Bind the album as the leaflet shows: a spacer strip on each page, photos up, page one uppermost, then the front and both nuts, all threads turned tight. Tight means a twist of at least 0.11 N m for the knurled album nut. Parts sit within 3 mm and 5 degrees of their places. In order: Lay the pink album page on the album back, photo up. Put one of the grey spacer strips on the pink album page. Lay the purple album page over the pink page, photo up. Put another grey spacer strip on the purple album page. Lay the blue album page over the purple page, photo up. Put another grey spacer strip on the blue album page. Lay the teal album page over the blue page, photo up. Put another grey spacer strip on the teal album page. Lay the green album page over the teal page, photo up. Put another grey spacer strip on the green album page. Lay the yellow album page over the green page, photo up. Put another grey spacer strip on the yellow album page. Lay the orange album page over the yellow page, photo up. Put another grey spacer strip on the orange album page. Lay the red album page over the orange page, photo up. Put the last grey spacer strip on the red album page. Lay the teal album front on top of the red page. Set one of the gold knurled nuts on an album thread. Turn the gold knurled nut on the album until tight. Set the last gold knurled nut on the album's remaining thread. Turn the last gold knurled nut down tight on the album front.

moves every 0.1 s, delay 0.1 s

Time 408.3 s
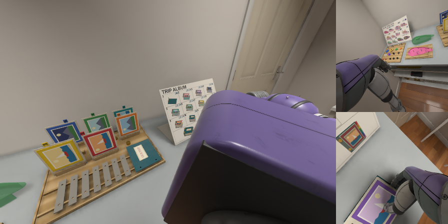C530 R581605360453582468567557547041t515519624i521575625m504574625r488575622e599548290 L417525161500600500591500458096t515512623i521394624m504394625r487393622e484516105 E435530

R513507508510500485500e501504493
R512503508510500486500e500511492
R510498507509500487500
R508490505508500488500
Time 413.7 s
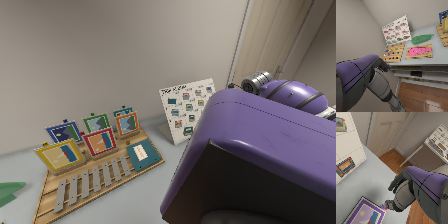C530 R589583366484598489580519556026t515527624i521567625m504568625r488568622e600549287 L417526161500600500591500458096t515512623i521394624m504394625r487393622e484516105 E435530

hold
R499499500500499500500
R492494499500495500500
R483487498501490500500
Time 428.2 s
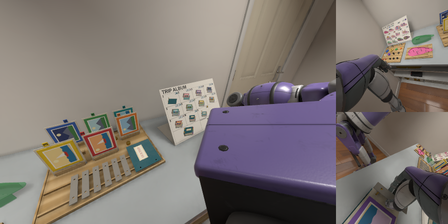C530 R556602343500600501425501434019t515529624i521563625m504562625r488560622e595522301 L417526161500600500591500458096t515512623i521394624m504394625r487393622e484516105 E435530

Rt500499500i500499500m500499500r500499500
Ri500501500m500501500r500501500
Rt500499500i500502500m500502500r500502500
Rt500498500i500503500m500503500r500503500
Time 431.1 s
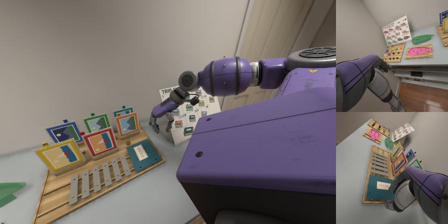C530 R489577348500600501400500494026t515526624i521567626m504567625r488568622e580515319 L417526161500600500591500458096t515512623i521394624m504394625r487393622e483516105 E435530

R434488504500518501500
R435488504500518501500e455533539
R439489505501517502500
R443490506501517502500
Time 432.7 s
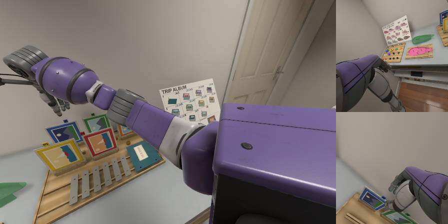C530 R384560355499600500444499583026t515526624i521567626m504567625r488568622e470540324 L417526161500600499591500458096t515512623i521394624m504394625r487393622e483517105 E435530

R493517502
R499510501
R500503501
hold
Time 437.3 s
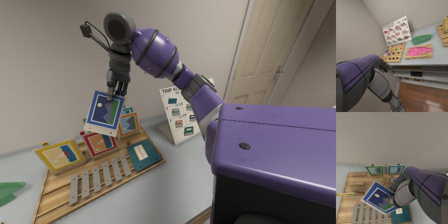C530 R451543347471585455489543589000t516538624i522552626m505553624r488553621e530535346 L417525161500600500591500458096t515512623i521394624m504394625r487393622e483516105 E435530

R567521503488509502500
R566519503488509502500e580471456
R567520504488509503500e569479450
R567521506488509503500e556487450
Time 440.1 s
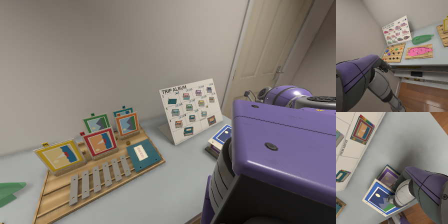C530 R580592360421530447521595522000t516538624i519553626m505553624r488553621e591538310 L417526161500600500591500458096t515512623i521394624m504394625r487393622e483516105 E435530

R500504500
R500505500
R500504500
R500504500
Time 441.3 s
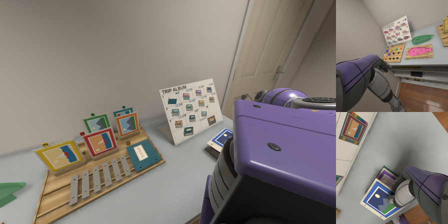C530 R580596360421532447525595519000t516538624i519553626m505553625r488553621e591540311 L417526161500600500591500458096t515512623i521394624m504394625r487393622e483516105 E435530

R500497500
R500491500
R500488500
R500488500
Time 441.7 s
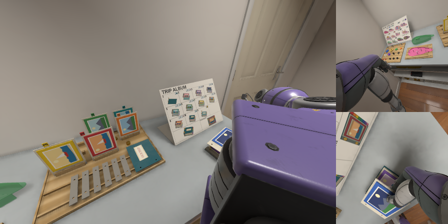C530 R580595360421532447526595519000t516538624i519553626m505554625r488553621e591539310 L417526161500600500591500458096t515512623i521394624m504394625r487393622e483516105 E435530

R500492500
R500497500
R500499500
hold
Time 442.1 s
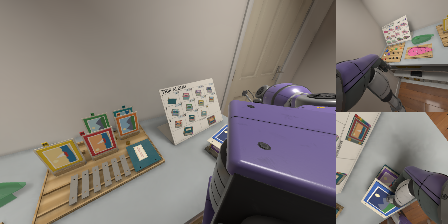C530 R580591360421532447526595519000t516538624i519553626m505554625r488553621e591537310 L417526161500600500591500458096t515512623i521394624m504394625r487393622e483516105 E435530

hold
R500501500502500500500
R500501500505501499500
R500501500506501499500
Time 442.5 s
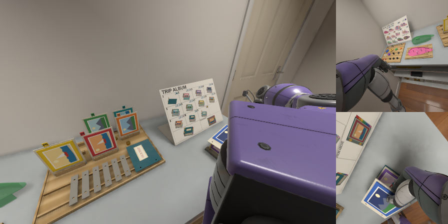C530 R580591360421533448526594521000t516538624i519553626m505554625r488553621e592537309 L417526161500600500591500458096t515512623i521394624m504394625r487393622e483516105 E435530

R500501500507501499500
R500502500505501499500
R500503500t502516494r500500501
R500505500
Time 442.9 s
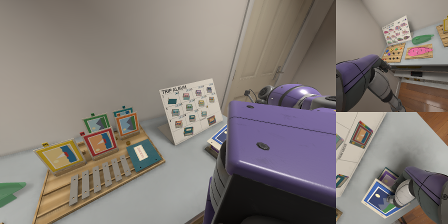C530 R580592360421539452528592528000t516538624i519553626m505554625r488553621e595536304 L417526161500600500591500458096t515512623i521394624m504394625r487393622e483516105 E435530

R500505500
R500504500t502516494r500498499
R500504500
R500505500
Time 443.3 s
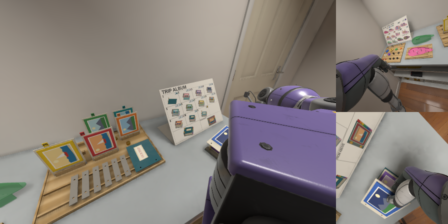C530 R580594360421539452528592528000t515538624i519553626m505554625r488553622e594537304 L417526161500600500591500458096t515512623i521394624m504394625r487393622e483516105 E435530

R499505500
hold
R500501499
hold
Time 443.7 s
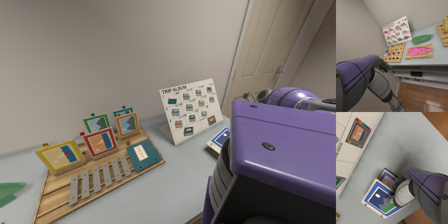C530 R580596360421539452528592528000t515538624i519553626m505554625r488553621e594538305 L417526161500600500591500458096t515512623i521394624m504394625r487393622e483516105 E435530

R500500500
Rt502514495m500498500
R500501501496499500500t501507498i500494498m500499500r500499500
R500502502490498501500t500499500i500501500m500501500r500501500
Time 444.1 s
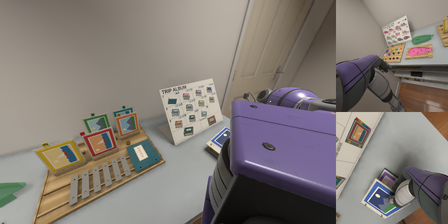C530 R580596360421538452528592528000t515538624i519553626m505554625r488553621e594538304 L417526161500600500591500458096t515512623i521394624m504394625r487393622e483516105 E435530

R499501502492498498500
R499500501500499493500t500499500i500502500m500502500r500502500
R499499498507500489500t500498500i500502500m500503500r500503500
R498499497510500486500t500496500i499504500m500504500r500504500
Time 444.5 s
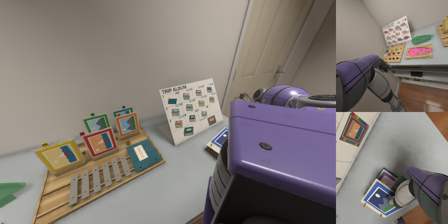C530 R580596360425540448533592523004t515536624i519556627m505555625r487554622e592537309 L417526161500600500591500458096t515512623i521394624m504394625r487393622e483516105 E435530

R498503498511500484500t500491500i500514500m500510500r500511500
R498508499511500483500t500486500i501517500m500514500r500510500
R498510499512501483500t500486500i502514499m500515500r500514500
R497510498512501483500t500492500m500509500r500511500
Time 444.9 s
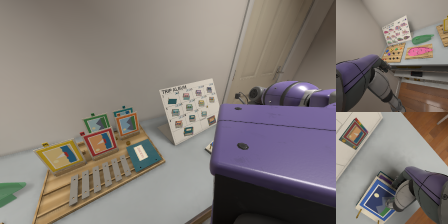C530 R579600360438565456554576537029t515525624i520570627m504568625r487565622e596529300 L417526161500600500591500458096t515512623i521394624m504394625r487393622e483516105 E435530

R500511500512500483500
R505512503512500483500t500499500
R509510506511500484500
R512507508510500485500
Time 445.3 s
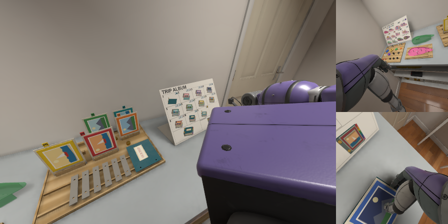C530 R581605361457585470570552548040t515519624i521575626m504574625r487575622e598522294 L417526161500600500591500458096t515512623i521394624m504394625r487393622e483516105 E435530

R512504509510500486500
R511500508509500487500
R509493506508500488500
R506485504508500489500t500501500i500498500r500499500
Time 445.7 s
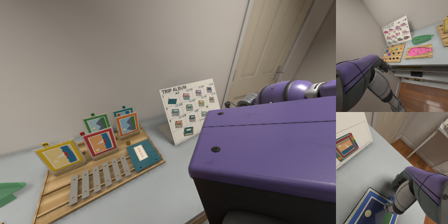C530 R587606365476596483579529554040t515519624i521575626m504574625r487575622e596517295 L417526161500600500591500458096t515512623i521394624m504394625r487393622e483516105 E435530

R495482499505500493500t500505500i500494500m500496500r500495500e499489493
R481482493502499497500e499491493
R466479488501497499500t500505500i500495500m500496500r500495500e498488494
R453474485500496500500t500499500i500499500m500501500r500497500e496485496
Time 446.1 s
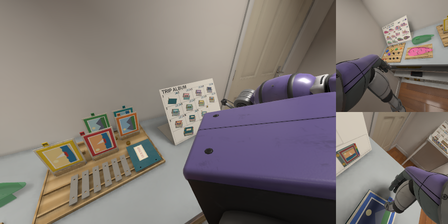C530 R583598364485598490580518557031t515524624i521569626m504571625r487570622e595512292 L417525161500600500591500458096t515512623i521394624m504394625r487393622e483516105 E435530

R445473484500495501500t500505499i500496499m500499500e494486501
R439476485500494501500t500502500i500499500m500497500e492489509
R437481489500493500500t500504499i500497499m500499500e489494521
R433486493500492500500t500498500i500501500e486499532
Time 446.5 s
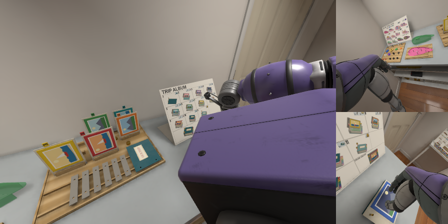C530 R558587358486599490575517563026t515527624i521566625m504569625r487568622e593506293 L417526161500600500591500458096t515512623i521394624m504394625r487393622e483516105 E435530

R432491496500492500500t500501500i500499500m499500500e482505541
R432495498500491501500t501507499i500497500m500497500e477511547
R432498499501489501500t501514497i500493498m500496499e473516549
R432499498501487500500t500498501i500502500m500499500e468522550
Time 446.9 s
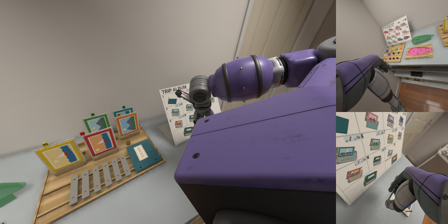C530 R529584356488599489567516573020t516531623i521564625m504568625r487568622e585508310 L417526161500600500591500458096t515512623i521394624m504394625r487393622e483516105 E435530

R432500494502483500500
R434500491502479501500m500501501
R435501486502474502500
R437501482502471502500
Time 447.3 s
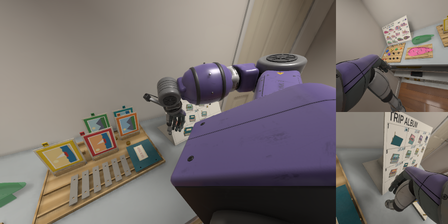C530 R500583353491599489544514589025t515527624i521567625m504567625r487568622e570518330 L417526161500600500591500458096t515512623i521394624m504394625r487393622e483516105 E435530

R440501478503468502500
R446501477503467501500
R450502476503467501500
R454502475503467502500
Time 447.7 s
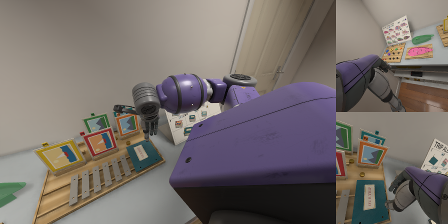C530 R475584343495599490497510599026t515527625i521567625m504567625r487568622e554533341 L417526161500600500591500458096t515512623i521394624m504394625r487393622e483516105 E435530

R455501475503466502500
R455501475503466502500
R454502475503466502500e470518504
R454502475502467502500
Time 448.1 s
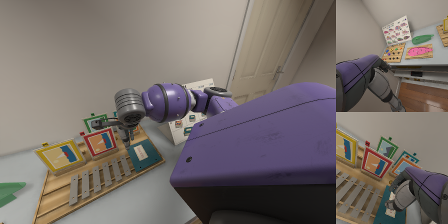C530 R455585332498600492448505585026t515527625i521567625m504567625r487568622e540544345 L417526161500600500591500458096t515512623i521394624m504394625r487393622e483516105 E435530

R456501476502468502500
R455502475503467502500
R455502475503467502500
R455502475502466502500
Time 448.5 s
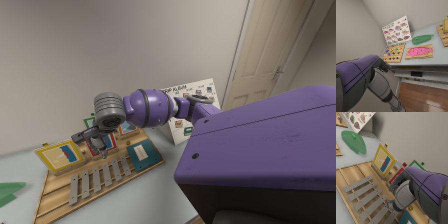C530 R436585321499600496414501550026t515527625i521567625m504567625r487568622e526552345 L417525161500600500591500458096t515512623i521394624m504394625r487393622e483516105 E435530

R459504477502466502500
R464508478502466502500
R472513481502466502500
R480519484501467501500e485505495
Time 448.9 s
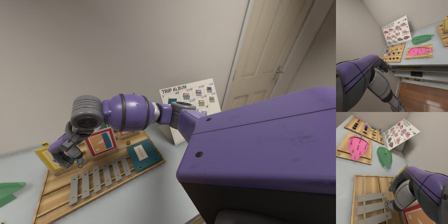C530 R419587311499600499400499501026t515527625i521567625m504567625r487568622e511557342 L417525161500600500591500458096t515512623i521394624m504394625r487393622e483516105 E435530

R489523487501468501500
R496524489500470502500
R500522492500477501500
R501516496500484500500
